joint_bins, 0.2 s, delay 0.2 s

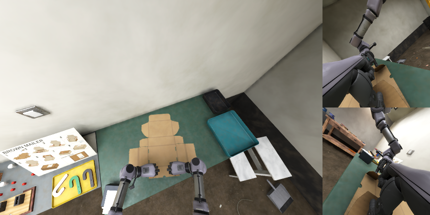R joints -17 -3 92 57 -93 -109, 194 -61 50, -9 42 -90, -19 88 43, 13, tips 16 15 109, 22 42 64, 5 44 74, -11 40 66, -27 38 59. L joints -31 -6 100 62 -71 -104, 173 38 50, 9 -42 -90, -19 88 -43, 13, tips 15 -15 110, 22 -42 64, 5 -43 74, -11 -40 66, -27 -38 59. Torso joints 658. Base. Head 8 62. Camera 224 9 952, 46 7 -88, 14 -99 0

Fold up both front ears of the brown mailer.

131 128 119 129 130 123 27 128 128 128 128 128 128 128 128 128 128 128 128 128 128 128 132 128 119 132 130 122 26 128 128 128 128 128 128 128 128 128 128 128 128 128 128 128 128 128 128 128 128 128
